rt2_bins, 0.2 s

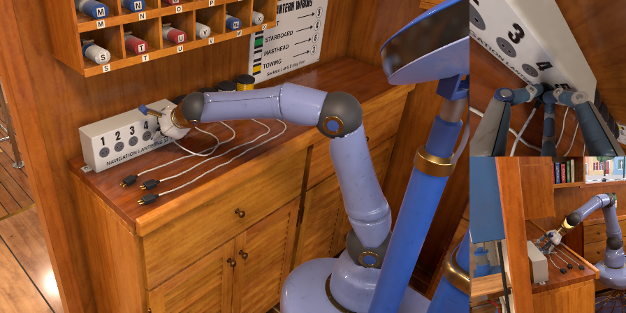R 660 155 69, 78 -14 -62, 13 -92 37, 8, tips 0 -17 144, -1 1 136, -13 12 145. Base. Camera -248 764 691, 59 -59 -55, -68 -73 4

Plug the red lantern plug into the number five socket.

0 125 128 128 128 128 128 255 128 115 135 132 131 131 113 139 141 128 128 128
